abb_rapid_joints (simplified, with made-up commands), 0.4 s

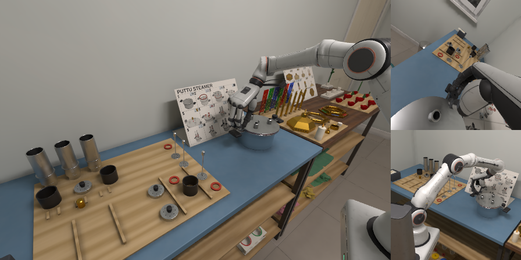R joints 37 42 67 5 99 -142, 627 -270 133, -1 0 -100, 40 92 0, 19, tips 22 46 176, 34 86 177, 9 86 177, -14 57 89, -30 56 80. Torso joints 527. Base. Camera 383 532 571, 46 -73 -50, -84 -54 2
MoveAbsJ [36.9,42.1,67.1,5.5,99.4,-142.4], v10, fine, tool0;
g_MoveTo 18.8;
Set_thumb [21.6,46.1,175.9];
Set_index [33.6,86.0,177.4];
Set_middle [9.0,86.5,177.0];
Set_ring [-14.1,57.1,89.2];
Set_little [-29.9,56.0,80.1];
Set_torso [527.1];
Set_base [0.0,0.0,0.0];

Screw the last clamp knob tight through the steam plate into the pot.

MoveAbsJ [37.7,28.8,88.4,24.0,67.1,-110.7], v300, fine, tool0;
g_MoveTo 2.5;
Set_thumb [22.9,61.6,171.1];
Set_index [32.5,80.5,175.4];
Set_middle [8.1,78.9,174.4];
Set_ring [-13.9,58.4,82.4];
Set_little [-29.8,57.6,74.7];
